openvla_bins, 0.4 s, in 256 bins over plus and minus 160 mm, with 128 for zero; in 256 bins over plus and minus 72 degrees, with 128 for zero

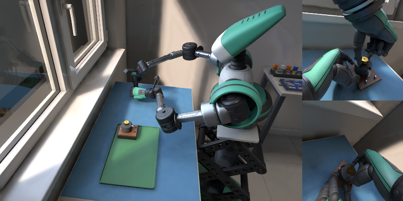R -108 -100 1468, -5 81 59, -36 -57 74, 16, tips 16 25 124, 15 67 125, 7 44 63, -10 43 56, -22 42 51. L -101 -51 1455, -25 14 96, 95 21 21, 24, tips 17 -20 124, 15 -74 126, 6 -44 74, -10 -40 66, -21 -39 60. Base. Camera 835, 4 -81 -58

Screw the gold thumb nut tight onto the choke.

129 128 128 132 64 81 41 128 128 128 128 129 128 128 127 131 128 127 130 128 128 128 128 128 128 128 128 128 103 127 129 128 128 128 128 128 128 128 128 128 128 128 128 128 128 128 128
